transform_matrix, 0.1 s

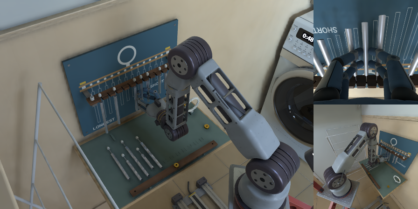R 765 -381 222, 71 -70 1, 70 71 0, 9, tips 18 -12 146, 18 13 146, -18 13 146, -18 -12 146. Base. Camera 505 582 1165, 14 -69 -71, -98 -19 -1
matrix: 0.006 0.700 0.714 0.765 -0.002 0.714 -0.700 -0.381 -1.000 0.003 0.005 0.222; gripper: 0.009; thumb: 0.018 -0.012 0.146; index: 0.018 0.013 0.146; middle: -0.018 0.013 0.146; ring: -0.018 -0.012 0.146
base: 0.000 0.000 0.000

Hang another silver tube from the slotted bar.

matrix: 0.000 0.700 0.714 0.758 0.003 0.714 -0.700 -0.372 -1.000 0.002 -0.002 0.220; gripper: 0.010; thumb: 0.018 -0.013 0.146; ring: -0.018 -0.013 0.146
